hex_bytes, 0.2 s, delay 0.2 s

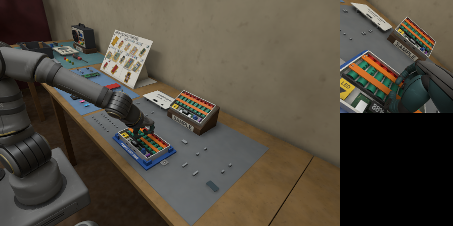R -73 466 591, -10 99 11, 78 1 63, 9, tips 14 24 91, 15 54 92, 5 37 62. Base. Camera 508, 3 52 86, 100 -6 0

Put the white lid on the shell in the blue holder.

7FD8067FD800800800E3C800800800800800800800800800800800800
